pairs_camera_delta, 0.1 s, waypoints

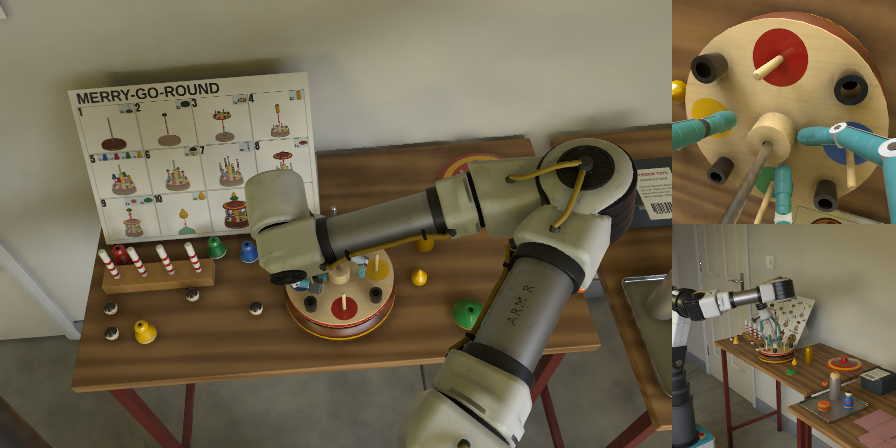R -9 74 1054, 23 34 91, -94 -17 30, 49, tips 0 -52 200, 18 10 199, -18 10 199. Base. Camera 979, -4 -58 -81

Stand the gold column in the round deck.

position x=+0 y=+0 z=-1 rotation rx=-0.2 ry=-0.3 rz=+0.1 grip=-3 thumb thumb_x=+0 thumb_y=+3 thumb_z=+0 index index_x=-1 index_y=+0 index_z=+0 middle middle_x=+0 middle_y=+0 middle_z=+0 | base forward=+0 left=+0 turn_left=+0.0
